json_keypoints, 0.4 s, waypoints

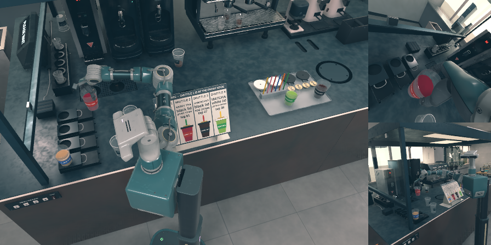R 575 -442 330, 1 0 -100, 87 -49 1, 75, tips 15 5 125, 24 99 126, 6 89 126, -10 43 56, -22 42 50. Base. Camera -204 518 1438, 16 -62 -77, -97 -25 0
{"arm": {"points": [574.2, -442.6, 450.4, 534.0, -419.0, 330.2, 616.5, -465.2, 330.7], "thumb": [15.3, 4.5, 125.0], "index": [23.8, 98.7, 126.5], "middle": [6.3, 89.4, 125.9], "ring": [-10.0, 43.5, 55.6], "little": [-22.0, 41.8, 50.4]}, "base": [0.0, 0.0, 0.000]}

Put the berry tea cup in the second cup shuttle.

{"arm": {"points": [573.4, -442.8, 451.4, 540.6, -423.1, 331.1, 608.9, -461.4, 331.7], "thumb": [15.4, 18.5, 126.2], "index": [23.5, 92.9, 127.7], "middle": [6.2, 78.2, 124.3], "ring": [-10.1, 43.7, 55.4], "little": [-21.5, 41.4, 50.6]}, "base": [24.8, 43.3, 0.124]}
